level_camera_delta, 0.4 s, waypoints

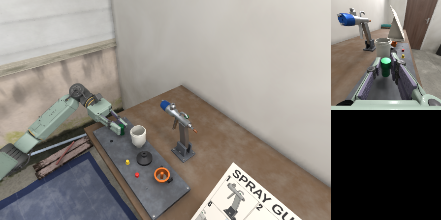R -155 568 525, 79 21 -58, -59 0 -81, 24. Base. Camera 1466, 3 67 74, 100 -5 0

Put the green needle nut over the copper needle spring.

R502487499503499500492 B500500500
